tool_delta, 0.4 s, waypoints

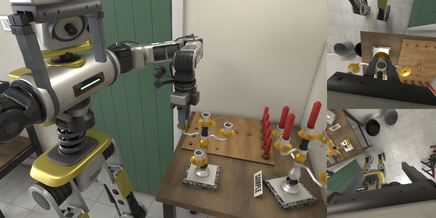R -143 116 349, 0 100 0, -46 0 -89, 110. L 55 424 654, 0 100 0, 46 0 89, 27. Base. Camera 648, -2 50 87, 100 3 0

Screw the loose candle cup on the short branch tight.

R500500500 L500501502500501605494 B500500500
